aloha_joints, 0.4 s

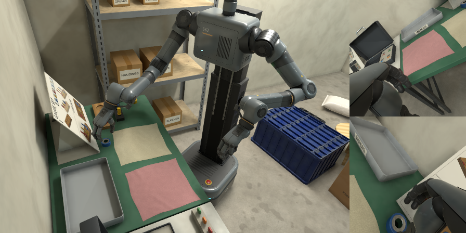R joints 28 17 -18 73 11 -59 23, 690 -224 68, 0 1 -100, 100 -1 0, 57, tips 17 10 123, 27 83 124, 6 83 124, -13 40 67. L joints -19 50 -7 131 32 -60 20, 449 310 130, 1 0 -100, -98 21 -1, 56, tips 17 -11 124, 27 -82 125, 6 -83 125, -13 -40 67. Torso joints 741. Base. Camera 1216 589 915, -63 -47 -62, -63 77 5
[-0.330, 0.876, -0.123, 2.287, 0.563, -1.042, 0.345, 0.58, 0.017, -0.011, 0.124, 0.027, -0.082, 0.125, 0.006, -0.083, 0.125, -0.013, -0.040, 0.067, 0.488, 0.295, -0.309, 1.266, 0.197, -1.036, 0.403, 0.59, 0.017, 0.010, 0.123, 0.027, 0.083, 0.124, 0.006, 0.083, 0.124, -0.013, 0.040, 0.067, 0.741, 0.000, 0.000, 0.000]

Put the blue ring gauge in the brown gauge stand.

[-0.330, 0.876, -0.123, 2.287, 0.562, -1.043, 0.346, 0.58, 0.017, -0.010, 0.124, 0.027, -0.083, 0.125, 0.006, -0.083, 0.125, -0.013, -0.040, 0.067, 0.490, 0.292, -0.312, 1.226, 0.198, -0.997, 0.398, 0.59, 0.017, 0.011, 0.123, 0.027, 0.083, 0.124, 0.006, 0.083, 0.124, -0.013, 0.040, 0.067, 0.741, 0.000, 0.000, 0.000]
